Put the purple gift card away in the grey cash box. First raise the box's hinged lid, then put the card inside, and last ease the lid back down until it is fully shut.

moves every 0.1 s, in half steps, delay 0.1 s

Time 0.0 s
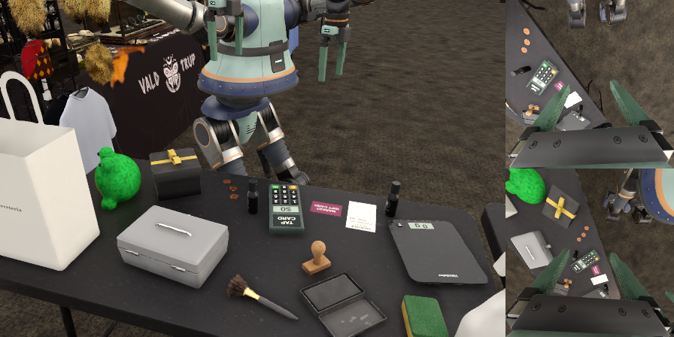C531 R481567512500600500569500573080e411522524 L556587532501600501568499573080e588534595

hold
R500506500 L500506500
R500520500e500518500 L500520500e500518500
R500536500e500536500 L500536500e500536500
R500546500e500546498 L500546500e500546500
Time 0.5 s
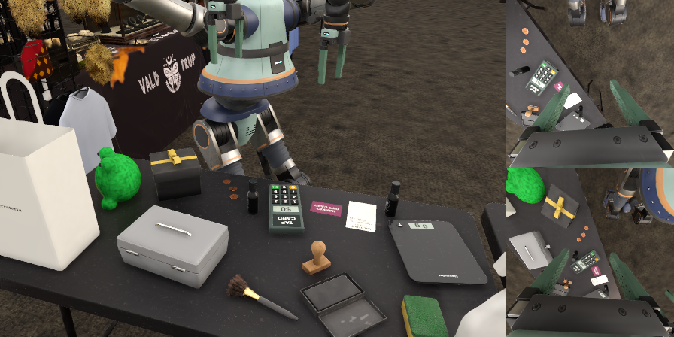C531 R481571512500600499569500573080e411527524 L556592532501600500568499573080e589538595

R500548500e500546498 L500548500e502546500
R500546500e500544498 L500546500e500542500
R500536500e500538502 L500536500e498538500
R500520500e501526506 L500520500e498528500
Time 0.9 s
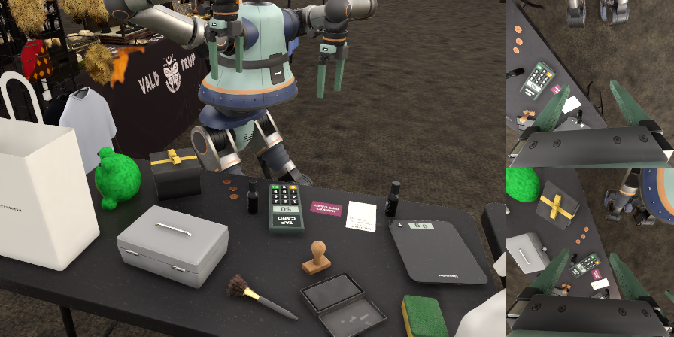C531 R481581512500600499569500573080e411536523 L556602532501600500568499573080e589547595

hold
hold
hold
hold
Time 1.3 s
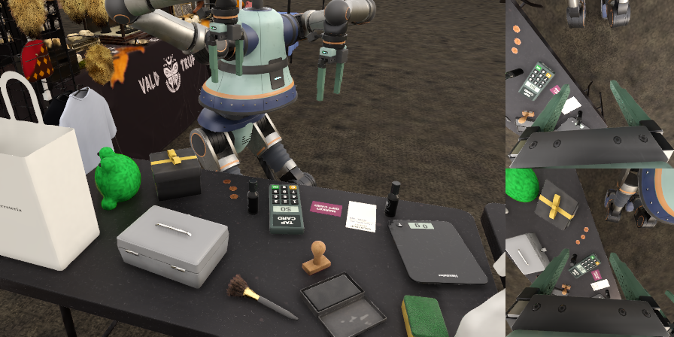C531 R481582512500600499569500573080e411537524 L556602532501600500568499573080e588549595

hold
hold
R504502501501502498500
R511502502502506493500
R519504502506508490500e498504499
